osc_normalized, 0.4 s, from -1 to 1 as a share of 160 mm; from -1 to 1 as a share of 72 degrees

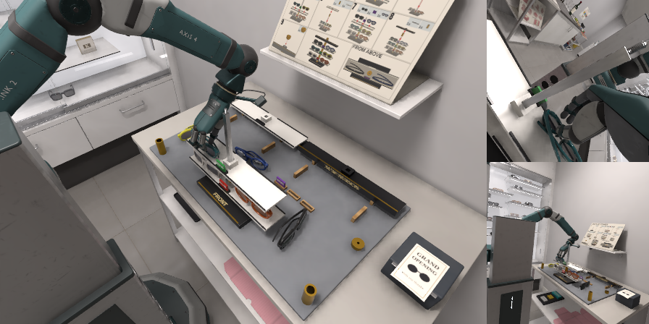R -17 -453 194, 24 5 -97, -14 99 2, 14, tips 15 32 124, 21 61 125, 4 61 125. Base. Camera -536 -162 712, 55 -44 -71, -65 -76 -3

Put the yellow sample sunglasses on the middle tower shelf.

[0.072, -0.042, 0.201, -0.027, -0.023, 0.056, 0.55, 0.000, -0.026, 0.000, 0.000, 0.031, 0.000, 0.000, 0.021, 0.001, 0.000, 0.000, 0.000]
